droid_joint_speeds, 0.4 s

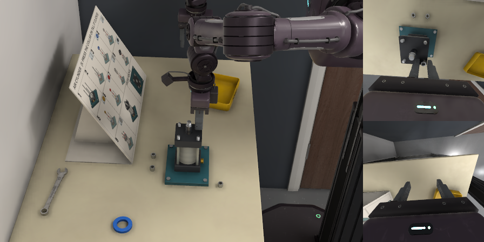R joints 98 62 -124 103 -63 -2 -140, 435 -327 946, 0 0 -100, -100 0 0, 69. L joints 108 32 -126 114 -60 3 -12, 412 132 994, 0 0 -100, -1 -100 0, 20. Torso joints 849. Base. Camera 424 1305 1995, 2 -76 -65, -100 -4 2

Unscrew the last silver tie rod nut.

[-0.01, 0.00, 0.00, 0.00, 0.01, 0.00, 0.00, 0.37, 0.09, -0.07, -0.12, 0.00, 0.10, 0.05, -2.02, 0.81, 0.002, 0.000, 0.000, 0.000]
